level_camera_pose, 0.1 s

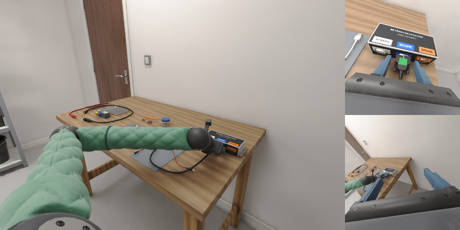R 484 140 258, 1 26 96, 99 14 -4, 110. L 207 424 687, 54 55 63, 76 0 -65, 60. Camera 1278, 0 36 93, 100 0 0
R621535315501526596599514496110 L552606422554555563576500435060

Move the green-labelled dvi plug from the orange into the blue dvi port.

R621535315501526597599514496110 L548601418554555563576500435060
